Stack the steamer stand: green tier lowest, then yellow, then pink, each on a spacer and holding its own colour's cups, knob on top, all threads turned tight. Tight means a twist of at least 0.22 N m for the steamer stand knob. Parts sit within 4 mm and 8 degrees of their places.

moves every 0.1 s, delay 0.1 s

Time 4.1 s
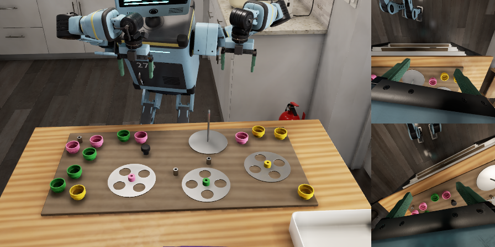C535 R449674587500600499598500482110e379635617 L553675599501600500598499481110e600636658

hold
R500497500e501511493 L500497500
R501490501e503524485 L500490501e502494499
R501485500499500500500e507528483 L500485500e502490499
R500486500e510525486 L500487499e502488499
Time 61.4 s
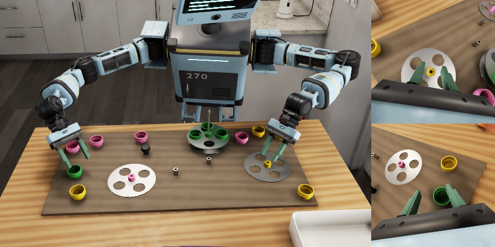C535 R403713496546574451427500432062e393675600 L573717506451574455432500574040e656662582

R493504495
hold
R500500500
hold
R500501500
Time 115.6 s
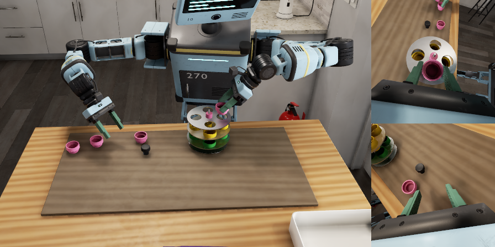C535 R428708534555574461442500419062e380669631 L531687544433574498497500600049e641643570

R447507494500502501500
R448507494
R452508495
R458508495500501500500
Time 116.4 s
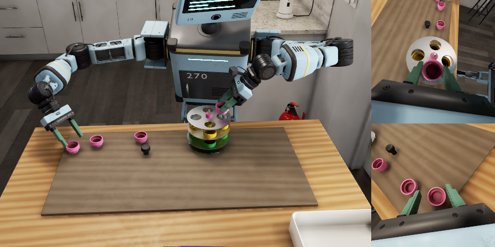C535 R391715530554574460440500420062e381671627 L531687544433574498497500600049e641643570

hold
hold
L499505500500500493500
L499510500500500487500
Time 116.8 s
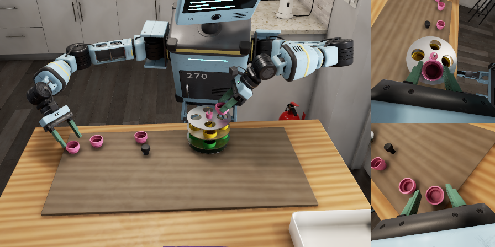C535 R390715530553574460440500420062e381671627 L531687544433574498497500600049e641643570

L499510500500500489500
R500501500 L499509500
R500504500 L500508500500499499500
R500508500 L501508500
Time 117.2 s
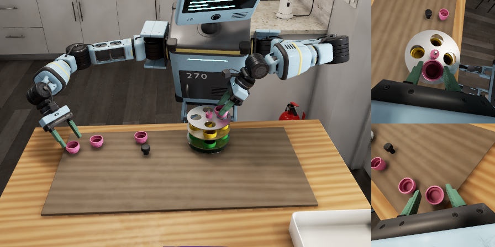C535 R390715530553574460439500420062e381671627 L530691544444583498497500600049e635639567

R500511500 L501508500500500505500
R500512500 L501507500500500511500
R501509500 L502506500500500510500
R501504500 L502504500500500507500
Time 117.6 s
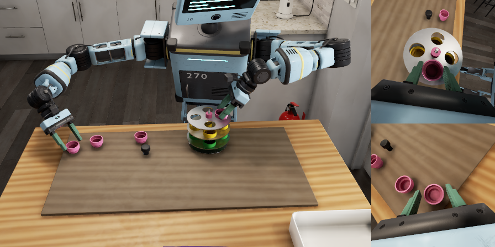C535 R390720530553574460439500420062e381673626 L531694544438578498497500600049e638644568

R499502501
hold
hold
R500500500500500500484 L500500500500500500510
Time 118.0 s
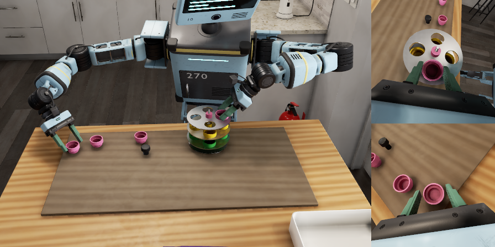C535 R390721530553574460440500420062e381673626 L531695544433574498497500600049e641647569

L500500500500500500509
hold
hold
R502499500 L500499500
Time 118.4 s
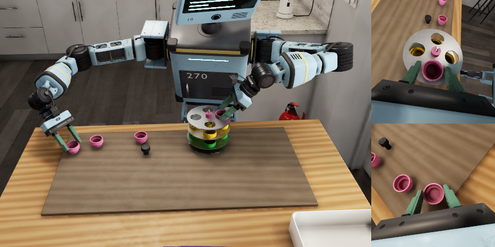C535 R390721530553574460440500420049e381673626 L531695544433574498497500600059e641647569

R508492500 L500493500
R516483501500498500500 L501486500
R530477503500492500500e500491503 L506483499
R543476505500486500500e501492497 L512485497
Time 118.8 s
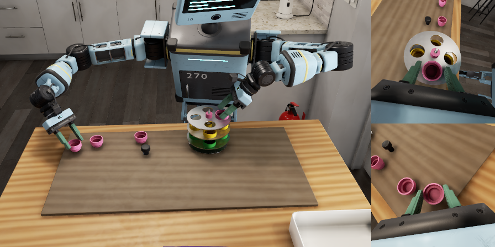C535 R393717530554574460440500420049e381672627 L531692544433574498497500600058e641646569

R551477505500483500500e502495492 L524495494
R553480506500482500500e503497486 L534506492
R553480506500482499500e504496483 L541511490
R553481506500482499500e505495481 L544512490500499500500
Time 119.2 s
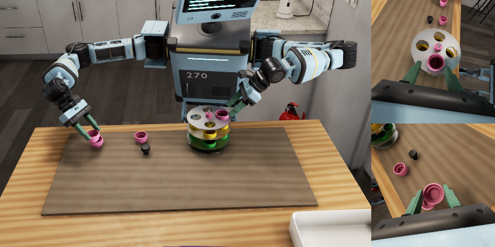C535 R414708533561575473460499408049e382669624 L541690542433574498497500600058e648648575

R552482506500482500500 L545511490
R552482506500482500500 L545507490e520514526
R553483506500482499500 L541504490e516509523
R553484505500482499500 L536503492500499500500e512507520
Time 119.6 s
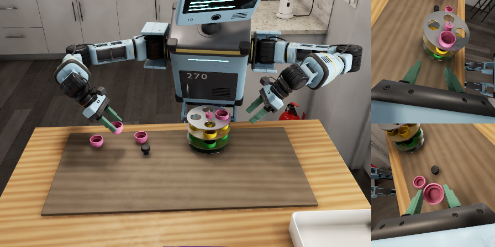C535 R437700535566575491486500401049e385667615 L561694537433574497496500600058e658656586

R552486505500482500500 L526502495
R552486506500482500500 L517500496
R552486506500483499500 L508500498
R552487506500483499500e525492465
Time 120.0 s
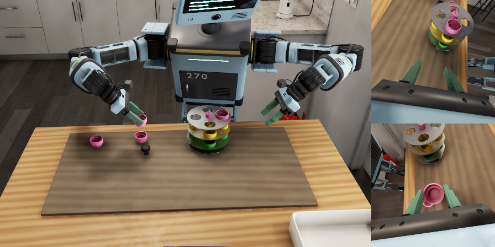C535 R460693538566575509514500401049e391665601 L573695535433574496495500600058e662659593

R552488506500482500500e530490463
R552488506500482500500e533492464
R553490506500483500500e536495465
R552491506500484499500e538494468
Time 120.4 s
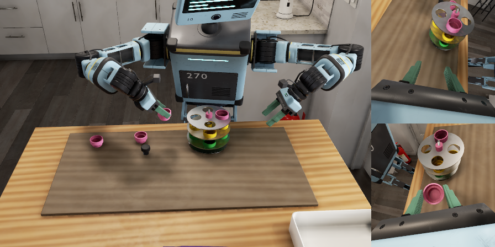C535 R483688540561574526540500408049e404662586 L573695535433574496495500600058e662659593

R548494506500486499500
R542495506500489500500
R531500507500494500500
R520502506
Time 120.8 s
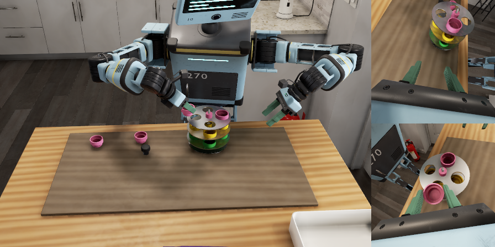C535 R504685543554574539558500419049e420660574 L573695535433574496495500600058e662659593

R509502503
hold
R500500500500500500500
hold
R500501500499500501500
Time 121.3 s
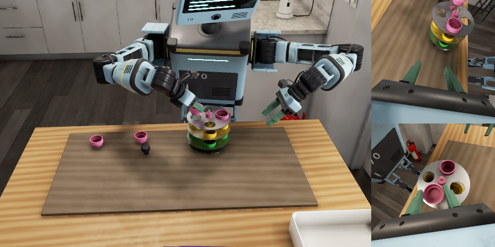C535 R510685545554574540560500420049e423660572 L573695535433574496495500600058e662659593

R500505501496500506500
R501510502493500510500
R502510502494500508500
R501509501497500504500
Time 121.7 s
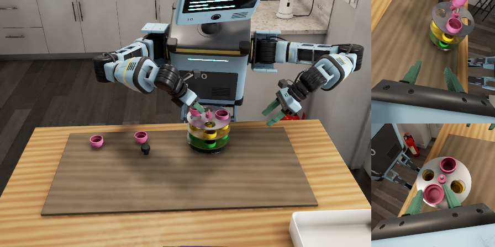C535 R510688545548580535560500420049e424658572 L573695535433574496495500600058e662659593

R500508500
R499508500
R499508500503500495500
R499507499506500491500
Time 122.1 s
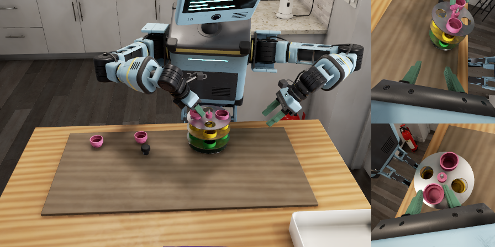C535 R510691545545583533560500420049e424658572 L573695535433574496495500600058e662659593

R498506498506500492500e496511501
R499504499504500495510
R500502500502500498509
hold
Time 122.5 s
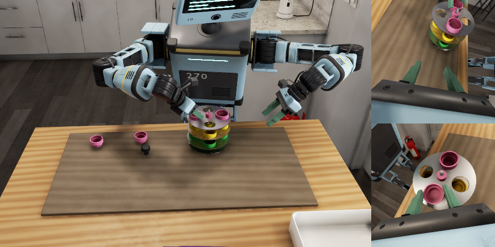C535 R510694545553575539560499420052e422663572 L573695535433574496495500600058e662659593

hold
R500499500
R500493500
R499486500
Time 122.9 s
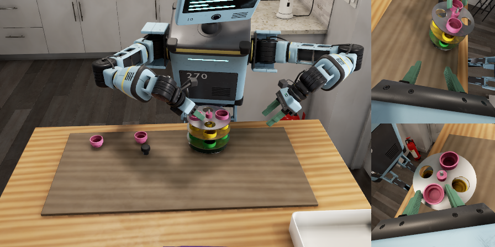C535 R510694545554574540560500420058e422664572 L573695535433574496495500600058e662659593

R491486500500504500500
R482491501500508500500
R468499502500512500500
R457506502500515500504
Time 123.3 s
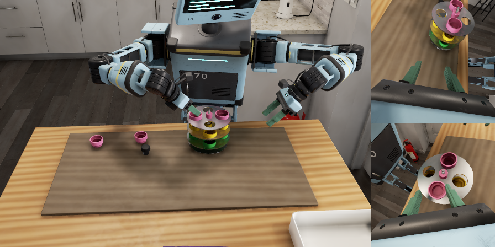C535 R504689545557575535553500415058e418662575 L574695535433574496495500600058e662659593

R452514502500517500500
R452519502500518500500e459509540
R454524502500519500500e462508544
R454525501500518500500e468509543
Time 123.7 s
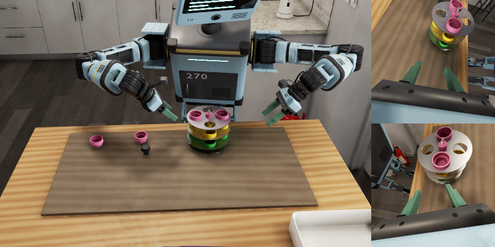C535 R484696546564574519529499404062e400665590 L573695535433574496495500600058e662659593

R455526501500518500500e473509542
R456530501501518500500e477509541
R461527501501516500500
R467524501500514500500
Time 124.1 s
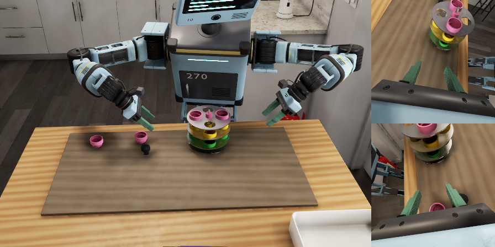C535 R464707546567574501502500400062e387669609 L573695535433574496495500600058e662659593

R476520500500511501500
R486514500500507501500
R494508500500504500500
hold
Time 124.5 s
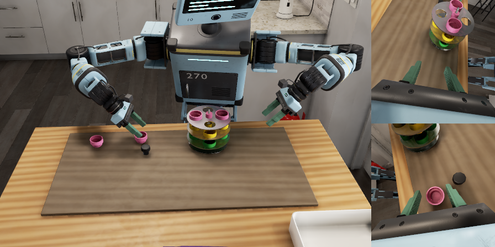C535 R455715546566574492488500401062e383671619 L573695535433574496495500600058e662659593

hold
hold
R501504500
R501509499
R500512499
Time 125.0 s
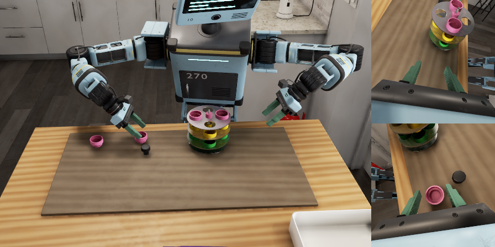C535 R455716546567574491487500401062e383672620 L573695535433574496495500600058e662659593

R500511500
R500508500
R500505500
R500503500
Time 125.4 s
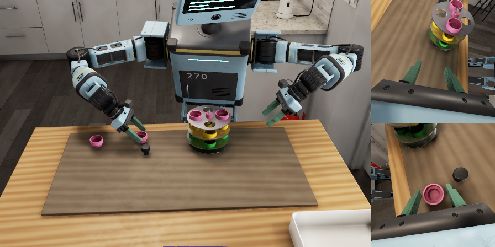C535 R455721546567574491487500401062e383673619 L573695535433574496495500600058e662659593

hold
hold
R500499500500500500483
hold
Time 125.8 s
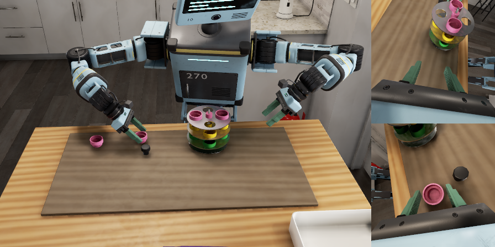C535 R455721546567574491487500401062e383673619 L573695535433574496495500600058e662659593

R500500500
hold
R501499500
R503490501
R507479502
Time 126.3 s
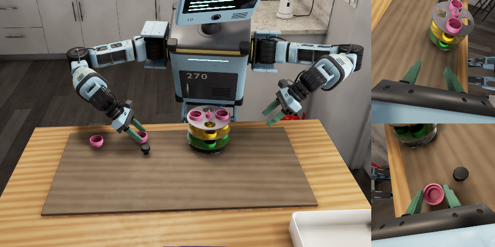C535 R455720546567574491487500401049e383673619 L573695535433574496495500600058e662659593

R516471504500504501500
R527467506500509500500
R536468508500511500500e501486496
R541472510500512500500
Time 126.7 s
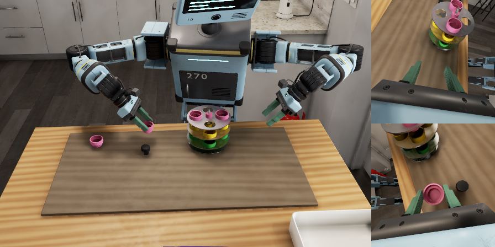C535 R464708548565574485478500402049e383670619 L573695535433574496495500600058e662659593

R543475510500512500500
R543476511500512500500
R543476511500512500500
R543476511500512500500
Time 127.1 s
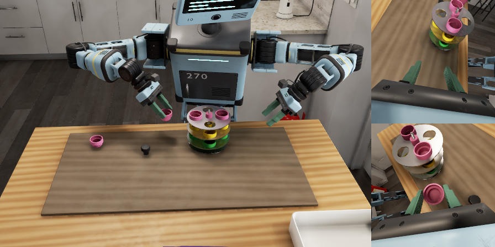C535 R483697553562574474462499408049e386664613 L573695535433574496495500600058e662659593

R543476510500512500500e522473467
R543477510500513500500
R544479509500513500500
R545482506500512499500
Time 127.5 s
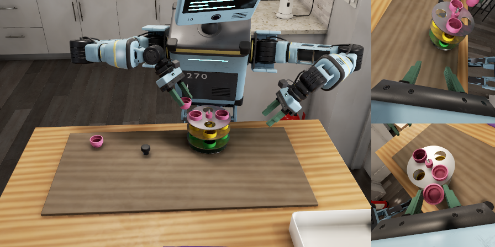C535 R502686558556574463446499416049e395653599 L573695535433574496495500600058e662659593

R542491499500510499500
R537500494500507499500e540485470
R526505492500504500500
R515507493
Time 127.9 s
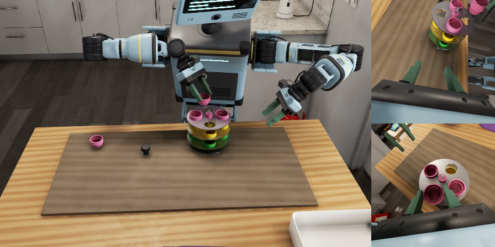C535 R519684557551574457436499423049e412644583 L574695535433574496495500600058e662659593

R507505496
hold
hold
hold
R500505499505500505500
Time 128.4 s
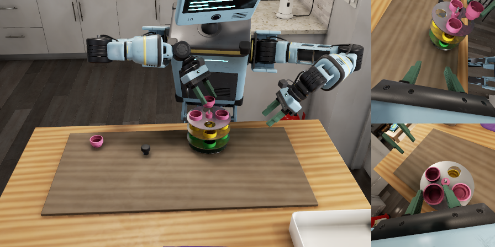C535 R522685556551574456435499424049e417644579 L573695535433574496495500600058e662659593

R501510498509500509500
R502510498507500508500
R501509499503500504500
R500508500
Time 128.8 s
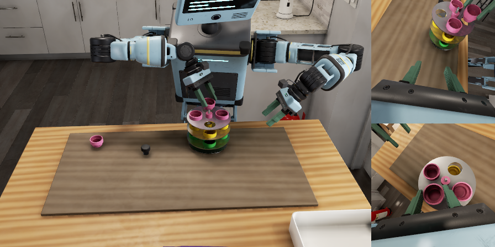C535 R523688555544582463435500424049e421642577 L574695535433574496495500600058e662659593

R499507500
R499507501496500496500
R499508501493500492500
R498506501494500492500e487511505
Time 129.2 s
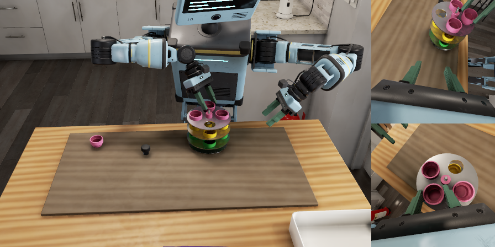C535 R523692555545581462435500424049e421645577 L574695535433574496495500600058e662659593

R499504501496500495510
R500501501498500498509
hold
R500500500
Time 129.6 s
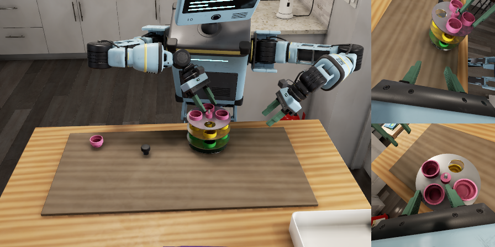C535 R522694555551574457435500424058e417648578 L573695535433574496495500600058e662659593

R500499500
R500493500
R498485499
R488484498500499500500
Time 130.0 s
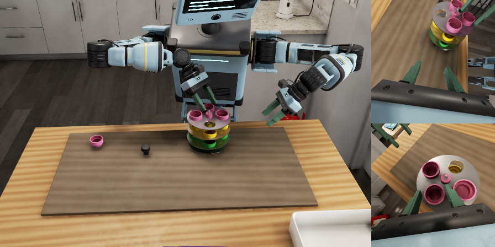C535 R522692555551574457435500424058e417647578 L573695535433574496495500600058e662659593

R477488497500497500504
R464496495500491500500e461509530
R454504493500486499500e452518541
R449510493501484499500
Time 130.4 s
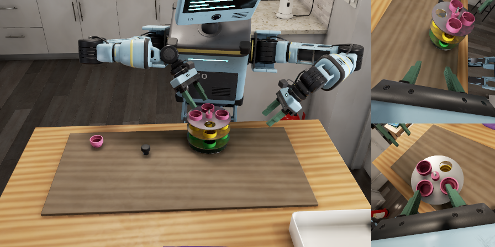C535 R510688554555574461443499418062e407648586 L574695535433574496495500600058e662659593

R448513494501483500500
R449513493500482500500
R449515493500482500500
R449515493500483500500
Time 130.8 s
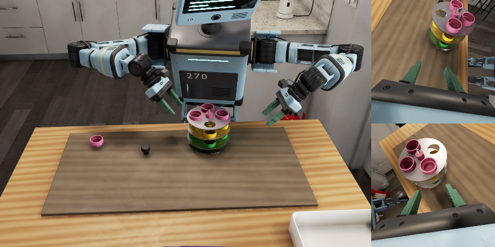C535 R487693550563574476464500407062e390659604 L573695535433574496495500600058e662659593

R449515494499483500500
R449514494499482500500e493509516
R449514493500482500500e496507509
R448515493500482500500e499506502
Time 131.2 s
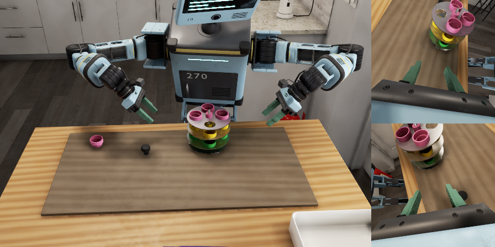C535 R465699548567574492489500401062e385666615 L573695535433574496495500600058e662659593

R447516494500482500500e501506498
R447515494499483500500e502504495
R448515493499484500500
R448516493500489501500
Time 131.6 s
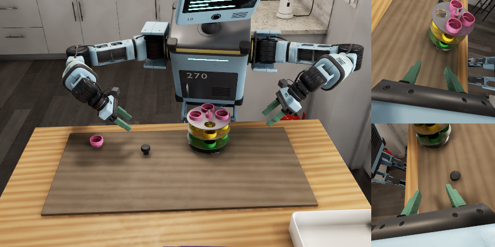C535 R441706545567574509514500401062e385668615 L573695535433574496495500600058e662659593

R449514492500494501500
R451515493 L500500500
R457514494
R468511495
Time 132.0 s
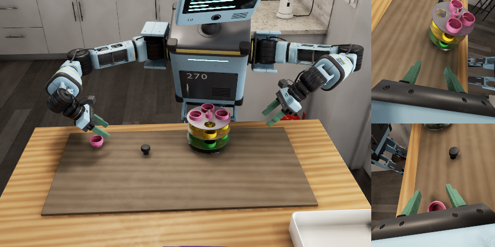C535 R419712542566574515522500402062e386671611 L573695535433574496495500600058e662659593

R480508497
R491504498
hold
hold
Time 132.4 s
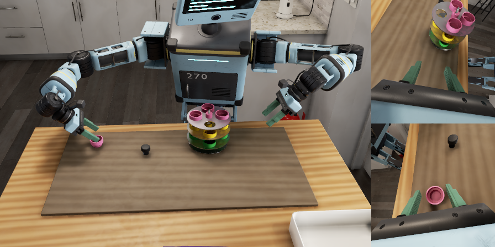C535 R412715541565574515522500402062e387672609 L573695535433574496495500600058e662659593

hold
R500505500
R500509500
R501512500
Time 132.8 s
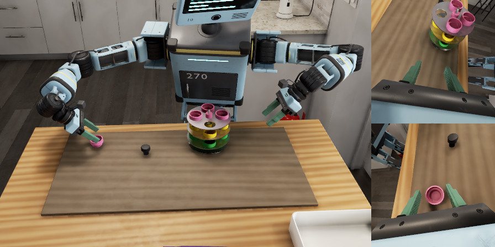C535 R412717541565574515522500402062e387673609 L573695535433574496495500600058e662659593

R501511499
R500508500
R500505500e500498500
R500503500
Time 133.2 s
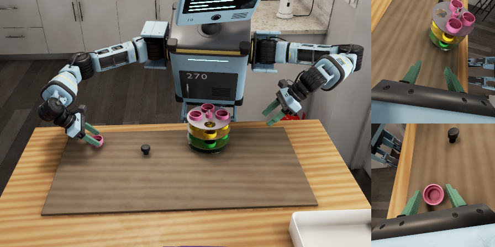C535 R412721541565574515522500402062e388674609 L573695535433574496495500600058e662659593

hold
hold
R500500500500500500483
hold
hold
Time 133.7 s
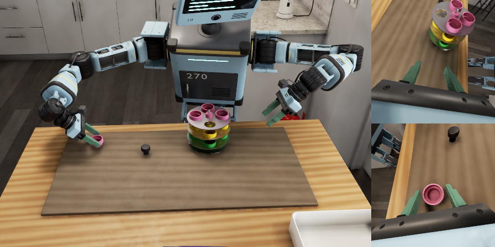C535 R412721541565574515522500402060e388674609 L573695535433574496495500600058e662659593

hold
R504496500500499500500
R512490498500497500500
R524484496500495500500
